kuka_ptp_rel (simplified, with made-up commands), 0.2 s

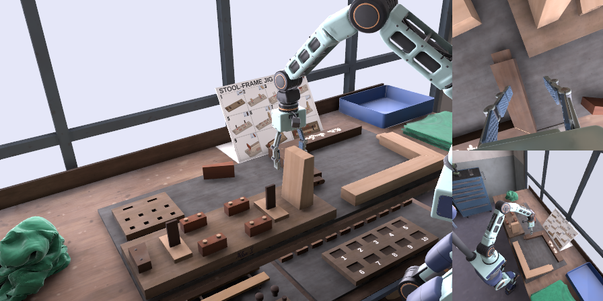R joints -11 45 -22 93 21 47 14, 561 -39 84, -1 0 -100, 56 83 0, 82. Torso joints 376. Base. Camera 22 1097 731, 52 -74 -43, -84 -54 -7

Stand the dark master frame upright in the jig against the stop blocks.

PTP_REL {A1 -0.13, A2 0.04, A3 -0.04, A4 -0.04, A5 -0.04, A6 0.01, A7 0.14}
SET_base({forward -11.9, left -24.0, turn_left 0.25})
